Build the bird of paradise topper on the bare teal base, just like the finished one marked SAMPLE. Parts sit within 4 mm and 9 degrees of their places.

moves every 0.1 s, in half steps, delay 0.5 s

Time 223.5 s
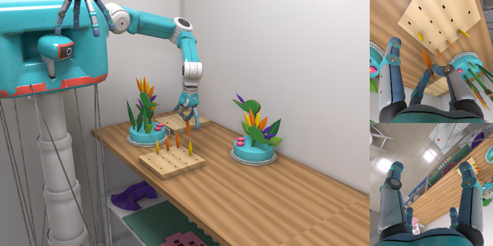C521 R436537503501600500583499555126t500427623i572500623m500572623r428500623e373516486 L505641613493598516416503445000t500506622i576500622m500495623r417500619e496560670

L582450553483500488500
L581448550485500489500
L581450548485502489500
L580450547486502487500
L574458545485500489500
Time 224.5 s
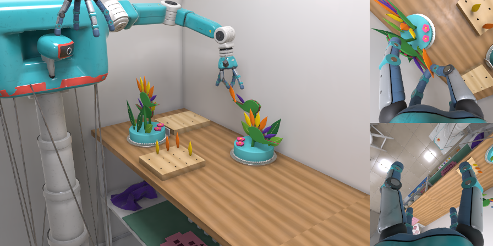C521 R436537503501600500583499555126t500427623i572500623m500572623r428500623e373516486 L551615637514598487416505446000t500506622i576500622m500495623r417500619e484545684

hold
hold
hold
hold
L502500496500504500500
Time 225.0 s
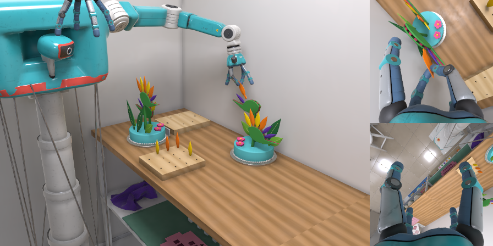C521 R436537503501600500583499555126t500427623i572500623m500572623r428500623e373516486 L560614642518596481416505445000t500506622i576500622m500495623r417500619e485549683

L503502493
L503508493
L505514494500502500500
L505514494
L506512492
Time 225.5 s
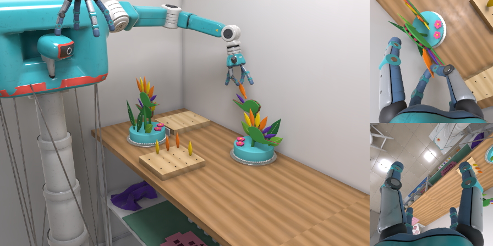C521 R436537503501600500583499555126t500427623i572500623m500572623r428500623e373516486 L560614642519596481416505445000t500506622i576500622m500495623r417500619e485549683

L503508493
hold
hold
hold
hold
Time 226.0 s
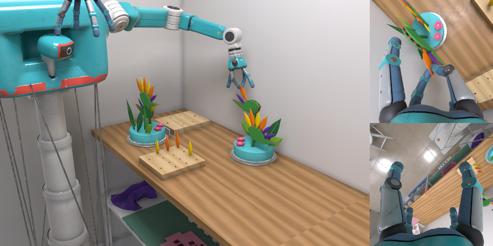C521 R436537503501600500583499555126t500427623i572500623m500572623r428500623e373516486 L562617640518596481415505448000t500506622i576500622m500495623r417500619e487550681

L499498502
hold
hold
L500498500t500492496m500512493r499500499
L500500500t500499500m500501500r499500500
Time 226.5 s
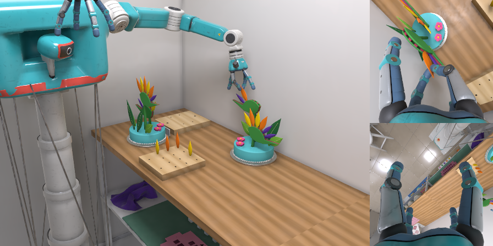C521 R436537503501600500583499555126t500427623i572500623m500572623r428500623e373516486 L562619639518596481415505447000t500506622i576500622m500495623r417500619e488551680

Lt500502500m500499500
Lt500502499m500497499r499500499
L499496502t500503499m500497499
L497492503t500508500i506500497m500491500r496500497
L492480512t500510500i512500493m500489500r491500494
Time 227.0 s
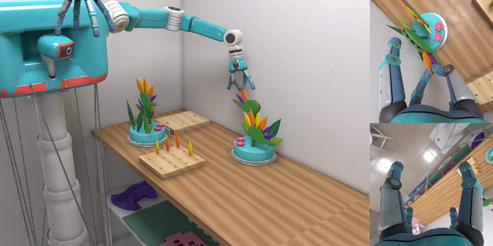C521 R436537503501600500583499555126t500427623i572500623m500572623r428500623e373516486 L562619639518596481415505447000t500506623i576500622m500495623r418500619e488551680

L485466519i514500491r489500492
L474458508503500503500t500504500i513500491r491500493
L465460491508498506500i510500493m500498501
L450486466515498511500m500499501
L434516448519500515500i503500497r497500497e512494488
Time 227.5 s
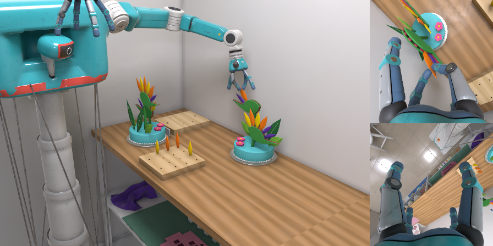C521 R436537503501600500583499555126t500427623i572500623m500572623r428500623e373516486 L562618639518596481415505447007t500511623i577500622m500490623r417500619e488551680

L426530440523500517500e523498479
L427534438523498517500i503500498r495500495
L428542441521498516500r494500495
L431548444519500515500i503500497
L437554449518500515500r497500497e543512449
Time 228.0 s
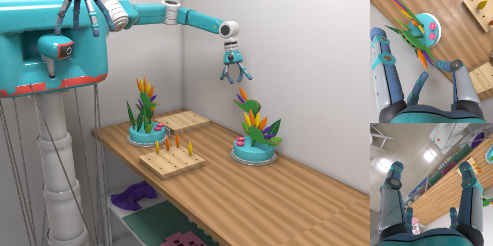C521 R436537503501600500583499555126t500427623i572500623m500572623r428500623e373516486 L554611638514598487415505447024t500519623i595500610m500481623r408500612e486544683

L441558456518500515500
L440566457516500514500r499500499
L440572457516500514500r498500498
L441574456516500514500r498500498
L443574456516500514500r497500497
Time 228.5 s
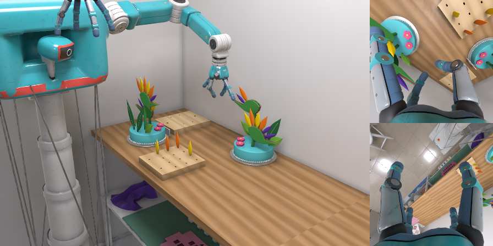C521 R436537503501600500583499555126t500427623i572500623m500572623r428500623e373516486 L534623623499600507415503447024t500519623i596500609m500481623r405500610e495540673

L444572459514500513500
L447572463515500511500
L463564474510500507500
L480552486505500504500
L490530498
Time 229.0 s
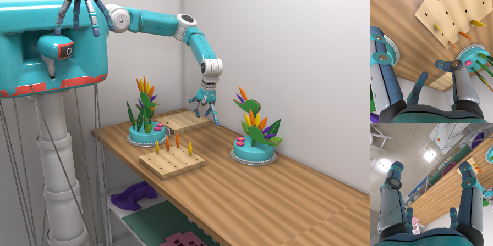C521 R436537503501600500583499555126t500427623i572500623m500572623r428500623e373516486 L518641612487596523416502446024t500519623i596500608m500481623r406500611e501561662

L497510501
hold
hold
hold
hold
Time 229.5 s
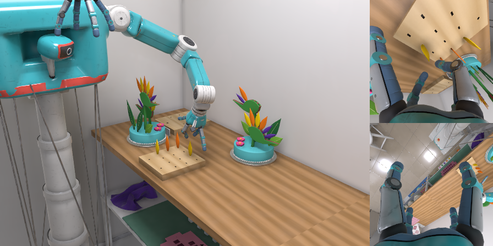C521 R436537503501600500583499555126t500427623i572500623m500572623r428500623e373516486 L508659604479592533416500446024t500519623i596500608m500481623r406500611e499580649

hold
L499514502t500496501m500506500r498500498
L499530502
L498532499t500495500
L500522500t500494500m500506500
L499510502t500494500m500506500
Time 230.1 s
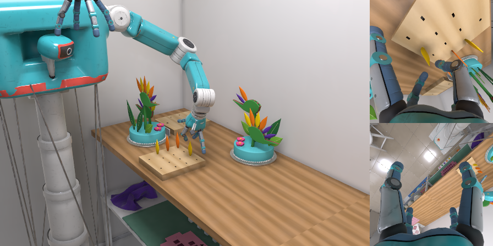C521 R436537503501600500583499555126t500427623i572500623m500572623r428500623e373516486 L507661604479592533416500446024t500519623i596500608m500481623r406500611e499581649

L499502502498498499500t500495500m500506500
Lt500494499m500507499
Lt500494499m500507499
Lt500495500
Lt500495497i499500501m500510494r498500498
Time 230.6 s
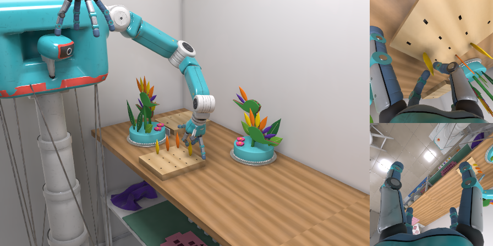C521 R436537503501600500583499555126t500427623i572500623m500572623r428500623e373516486 L508667604479592533416500446011t500512623i596500608m500488624r407500611e498584647

Lt500489492i496500504m500519487r501500500
L497496501t500484488i495500504m500525480r503500502
L498484499i495500504m500523482r504500503
L500468500t500483489i495500504m500523483r503500503
L502458501i495500504r502500501
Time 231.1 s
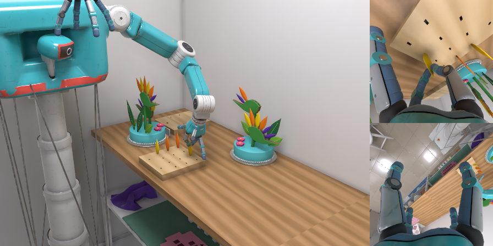C521 R436537503501600500583499555126t500427623i572500623m500572623r428500623e373516486 L508667604479592532416500445000t500507624i596500608m500493625r407500611e498584647

L501456503i494500504r501500501e505484513
L499472502i494500504r502500501e503492508
Li494500504r504500502
L499496502i494500503r503500502
Li495500503r504500502
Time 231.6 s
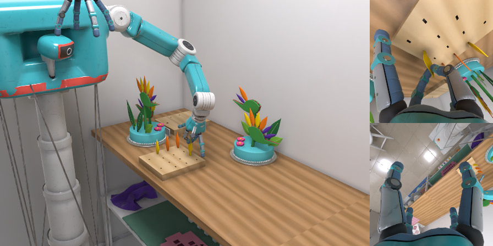C521 R436537503501600500583499555126t500427623i572500623m500572623r428500623e373516486 L507663604479592532416500445000t500506623i590500613m500495623r414500617e498583648

hold
Li496500502
Li498500501r503500501
hold
L500494500i499500500r503500501
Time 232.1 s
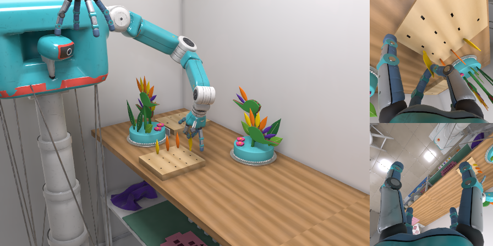C521 R436537503501600500583499555126t500427623i572500623m500572623r428500623e373516486 L508659604479592532416500445000t500506623i581500619m500495623r417500619e499580650

L505472502
L517444510499500497500
L538428522494500495500i498500501r501500501
L558420533490500493500
L567418537490500493500
L569418538490500493500
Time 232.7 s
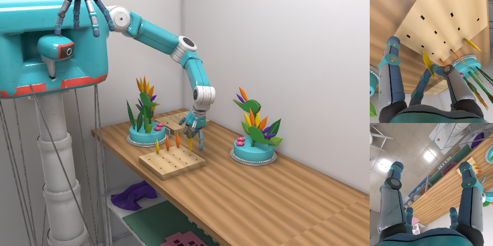C521 R436537503501600500583499555126t500427623i572500623m500572623r428500623e373516486 L507658604479592532416500445000t500506623i578500621m500495623r423500621e499580650

L572420539490500493500
L576424541491500491500e495432526
L579432545489500491500e493438521
L580438547489500491500
L584444547489500491500
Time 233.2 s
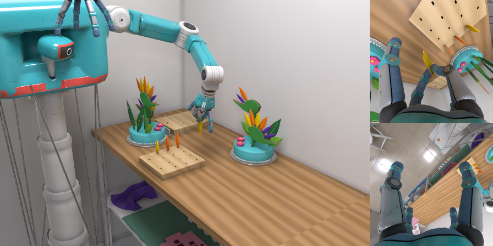C521 R436537503501600500583499555126t500427623i572500623m500572623r428500623e373516486 L519640610483595527416501446000t500506623i575500622m500495623r424500622e502563658

L588452549487500490500
L589460551487500490500
L585466550489500491500
L571476541490500493500
L552482530492500494500
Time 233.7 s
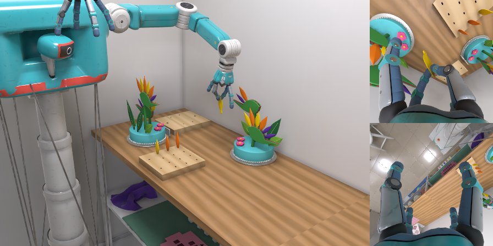C521 R436537503501600500583499555126t500427623i572500623m500572623r428500623e373515486 L540621621490598518416502446000t500506623i575500622m500495623r424500622e502544664

L526490516
L506496505
L499498502
hold
hold
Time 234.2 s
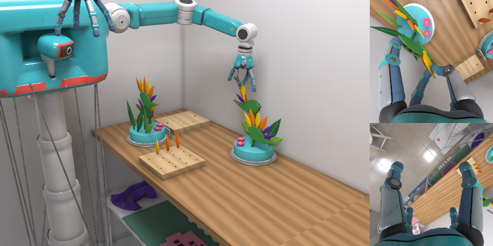C521 R436537503501600500583499555126t500427623i572500623m500572623r428500623e373516486 L563611633498600507416502445000t500506623i575500622m500495623r424500622e502542663

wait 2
L501500498498502499500
L502504495498504499500
L502510496
L503514499
L503516499
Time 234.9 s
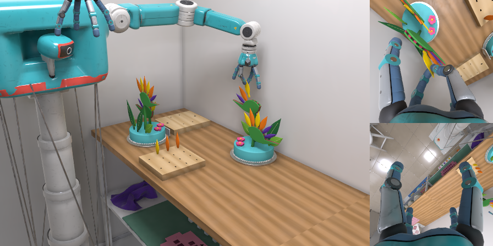C521 R436537503501600500583499555126t500427623i572500623m500572623r428500623e373516486 L567610635500600505416503445000t500506623i575500622m500495623r424500622e502543663

L502516495
L502510496
hold
hold
Lm500522484
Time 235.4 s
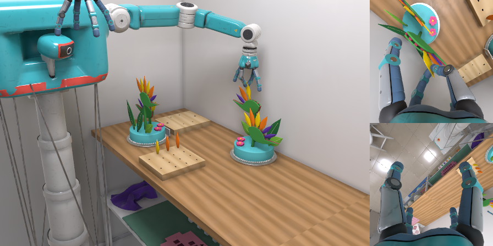C521 R436537503501600500583499555126t500427623i572500623m500572623r428500623e373516486 L567613634500600505415503447000t500506623i575500622m500495623r424500622e503545662

hold
hold
hold
Lt500491495m500512493
L499500502t500501500m500501500
Lt500502500m500499500
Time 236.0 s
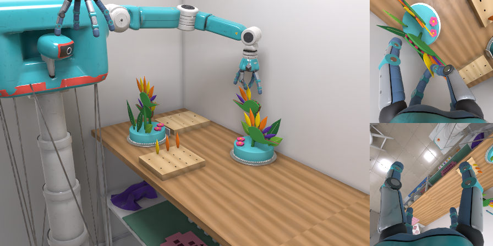C521 R436537503501600500583499555126t500427623i572500623m500572623r428500623e373516486 L568615633500600505415503447000t500506623i575500622m500495623r424500622e503548661

Lt500503500m500498500
L500496500t500503499m500496499
L497492501t500507499i506500497m500491499r494500497
L494474508t500509500i512500494m500489500r488500493
L490458513i516500490
L474452508504500502500i514500490r489500493
L459460499506498505500r489500492
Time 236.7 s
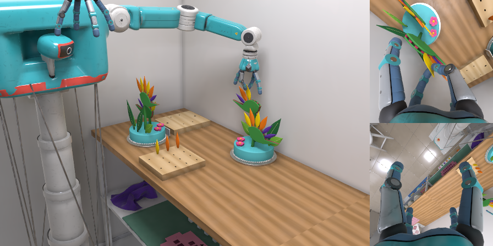C521 R436537503501600500583499555126t500427623i572500623m500572623r428500623e373516486 L568615633500600505415503447003t500509623i575500622m500493623r424500622e503548661

L435488488510498507500i507500494e484452515
L414516481512500508500r495500495e484464515
L403530478514500508500
L403532476514498508500i505500495r498500498
L405538477514498508500i503500497
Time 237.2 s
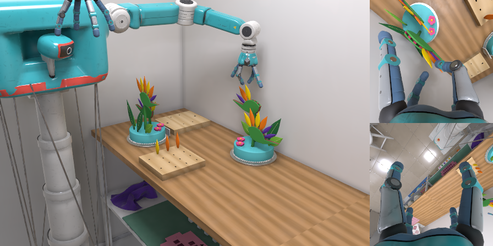C521 R436537503501600500583499555126t500427623i572500623m500572623r428500623e373516486 L565608634500600506415503447022t500518623i589500615m500483623r413500616e502541663

L408542476513500510500i503500497
L410548476513500510500e509524495
L411552477513500510500e506556507
L413558478511500509500e506582507
L414562481512500508500e502594501
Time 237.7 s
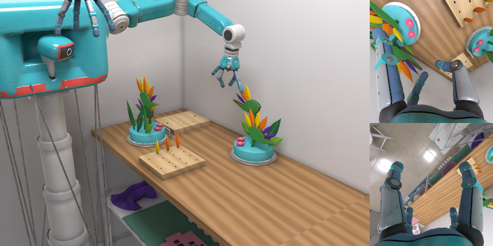C521 R436537503501600500583499555126t500427623i572500623m500572623r428500623e373516486 L543613629493598517416503447024t500519623i593500611m500482623r405500609e498531666

L417566480512500508500
L421570480512498508500
L423570480512498508500
L422570482512500508500
L424568483510500507500
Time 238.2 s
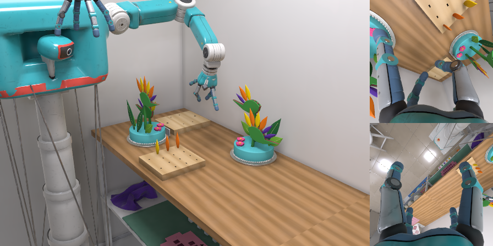C521 R436537503501600500583499555126t500427623i572500623m500572623r428500623e373516486 L518627623484595529416502446024t500519623i593500612m500482623r404500608e500541666

L428566485510500507500
L440554486508500506500
L455538488505500504500
L476520496504500502500
hold
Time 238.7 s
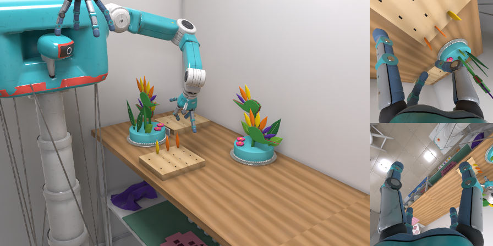C521 R436537503501600500583499555126t500427623i572500623m500572623r428500623e373516486 L497646618478589539416503446024t500519623i593500612m500482623r404500608e499566662

hold
hold
hold
hold
hold
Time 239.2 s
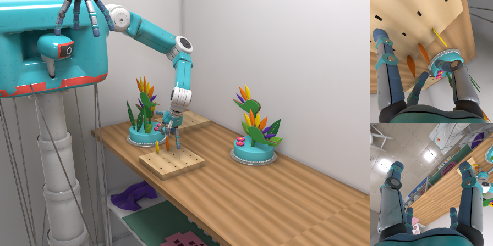C521 R436537503501600500583499555126t500427623i572500623m500572623r428500623e373516486 L483659615474586545416503446024t500519623i593500612m500482623r404500608e495581656

L499514502497500501500t500495500m500505500e493514501
L499530502
L497532503t500495500m500505500
L499524502498500499500t500495500m500506500
L500512500t500495500m500505500
Lt500495500m500506500
Lt500495500m500506500
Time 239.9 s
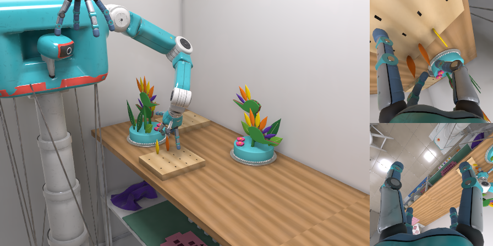C521 R436537503501600500583499555126t500427623i572500623m500572623r428500623e373516486 L483660615474586544416502446022t500518623i593500612m500482623r404500608e495582656

Lt500495500m500506500
Lt500495500m500506499
Lt500497498m500507496
Lt500491493i502500499m500516489r504500503
L499496502t500485489i499500501m500523482r505500504
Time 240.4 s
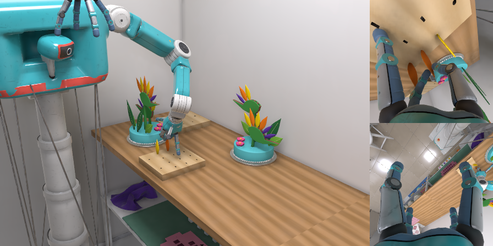C521 R436537503501600500583499555126t500427623i572500623m500572623r428500623e373516486 L483666615474586543416502446006t500510623i593500612m500490624r404500608e493585655

L499484502t500484488i496500503m500523482r505500504
L499470502t500484489i494500505m500522483r505500504
L499458502m500522484r505500504
L497456501i495500504r505500504
L499470502r506500504
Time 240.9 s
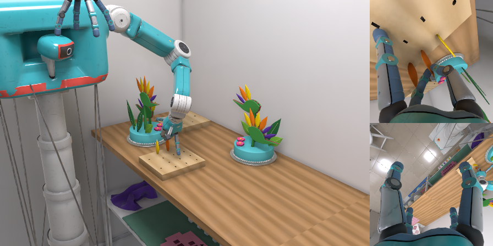C521 R436537503501600500583499555126t500427623i572500623m500572623r428500623e373516486 L483666615474586543416502446000t500507623i593500612m500494623r404500609e493585655

hold
Lr506500503
Lr506500503
L498498499r506500503
hold
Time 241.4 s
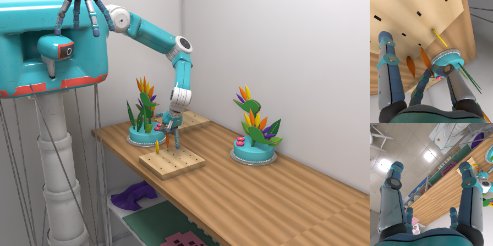C521 R436537503501600500583499555126t500427623i572500623m500572623r428500623e373516486 L483658615474586543416502446000t500506622i587500616m500495623r412500615e495581657

Lr504500502
hold
L503494499500496500500
L515478491499486497500
L532458482498472495500
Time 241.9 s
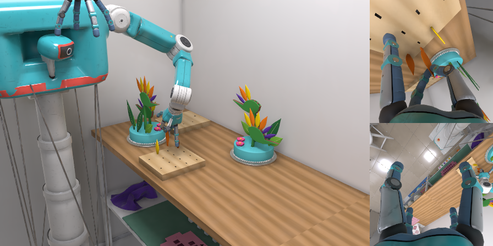C521 R436537503501600500583499555126t500427623i572500623m500572623r428500623e373516486 L483657615474586543416502446000t500506622i584500618m500495623r420500619e495580658

L548438471497458492500
L558424465498448490500
L560418464498446490500e515462507
L560418464498446490500
L559418463496444489500
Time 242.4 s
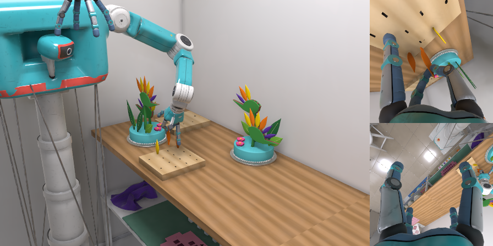C521 R436537503501600500583499555126t500427623i572500623m500572623r428500623e373516486 L485654614472587541420503440000t500506622i584500618m500495623r423500621e496579658

L561418462496444489500
L560418464498446490500
L560420466498446490500
L561424468498444490500
L561428473501444489500
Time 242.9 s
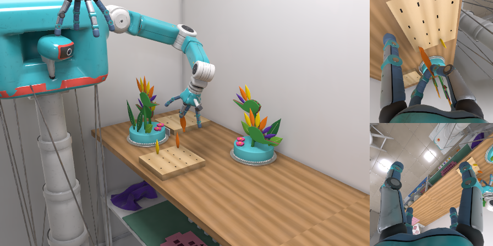C521 R436537503501600500583499555126t500427623i572500623m500572623r428500623e373516486 L500634604464591523458506410000t500506622i584500618m500495623r424500621e500569659

L563434478502444490500
L563440482502442490500e509478489
L564448490504442491500e505482494
L563452496506442492500e506480492
L565458501506440492500
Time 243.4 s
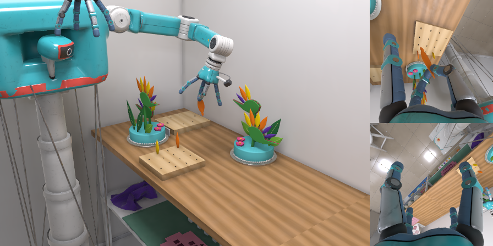C521 R436537503501600500583499555126t500427623i572500623m500572623r428500623e373516486 L517613593467594502510505401000t500506622i584500618m500495623r424500621e503558658

L567466506508440493500
L567472513510440493500
L567478517510440493500
L569484523511440494500
L568490529513442495500
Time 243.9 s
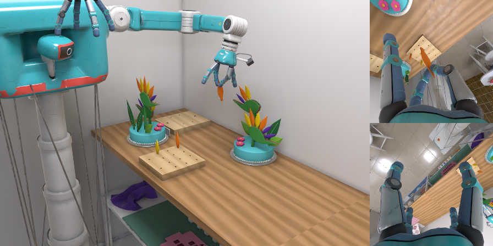C521 R436537503501600500583499555126t500427623i572500623m500572623r428500623e373516486 L535598589478597489561505421000t500506622i584500618m500495623r424500621e506551656

L567496532513442495500
L568498535513440495500
L568500535512440497500
L568500535512440497500
L568508533514440498500
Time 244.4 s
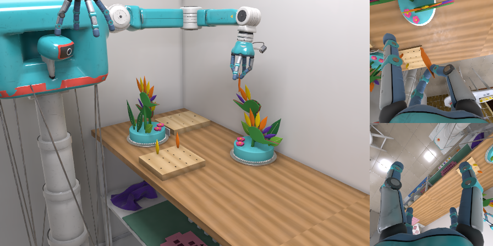C521 R436537503501600500583499555126t500427623i572500623m500572623r428500623e373516486 L554592594491599489594505467000t500506622i584500618m500495623r424500621e508547652

L566520534515442496500
L555550529512450497500
L542576524508462497500
L523578513505480498500
L507562508503492497500
